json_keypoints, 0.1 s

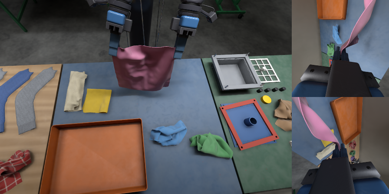R 404 -87 325, 58 -21 -79, 81 0 59, 5. L 406 147 325, 55 -9 -83, -83 1 -56, 6. Base. Camera 738 10 704, -39 5 -92, 0 100 6
{"right": {"points": [335.1, -62.3, 419.7, 394.1, -87.3, 317.4, 414.6, -87.4, 332.4]}, "left": {"points": [339.6, 157.3, 424.4, 395.1, 146.8, 317.7, 416.9, 146.6, 332.3]}, "base": [0.0, 0.0, 0.000]}

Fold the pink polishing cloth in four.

{"right": {"points": [335.2, -62.3, 419.7, 396.3, -87.4, 319.1, 412.4, -87.5, 330.9]}, "left": {"points": [339.6, 157.2, 424.5, 395.5, 146.8, 318.1, 416.5, 146.6, 332.2]}}
